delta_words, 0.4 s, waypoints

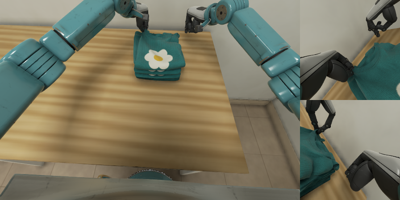R 166 372 579, -12 96 27, -35 -30 89, 0, tips 21 44 80, 17 47 124, 6 44 74. L -30 358 561, 8 99 13, -33 15 -93, 0, tips 13 -49 120, 23 -55 125, 6 -53 124. Base. Camera 1267, 0 86 51, 100 0 0

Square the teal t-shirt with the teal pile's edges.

R left 10 up 35 near 34 tipnear 2 cw 4t501500501i500501501m500500500 L right 0t507473484i496527486m499510494 B500500500
